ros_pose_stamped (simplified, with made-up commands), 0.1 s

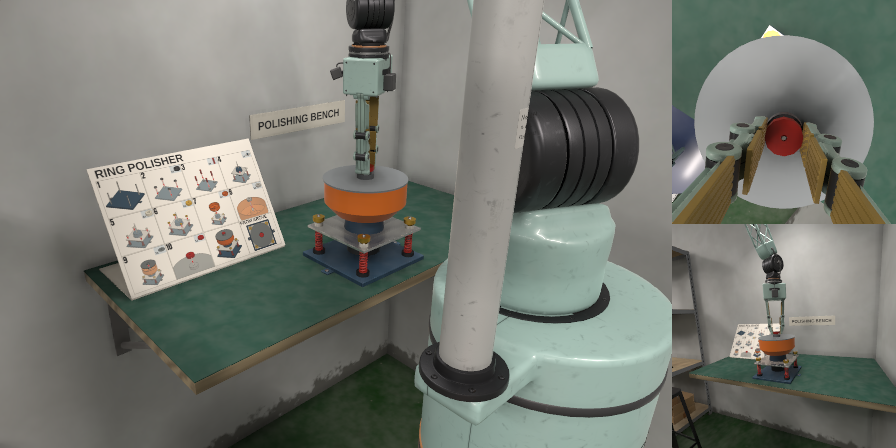R 611 -280 256, -1 0 -100, 46 -89 0, 38. Base. Camera -265 608 625, 68 -62 -39, -67 -74 1
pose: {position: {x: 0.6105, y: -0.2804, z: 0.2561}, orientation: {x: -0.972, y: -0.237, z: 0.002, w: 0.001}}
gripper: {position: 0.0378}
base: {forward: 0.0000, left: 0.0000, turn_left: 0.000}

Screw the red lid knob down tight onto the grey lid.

pose: {position: {x: 0.6105, y: -0.2803, z: 0.2563}, orientation: {x: -0.998, y: -0.069, z: 0.002, w: 0.001}}
gripper: {position: 0.0300}
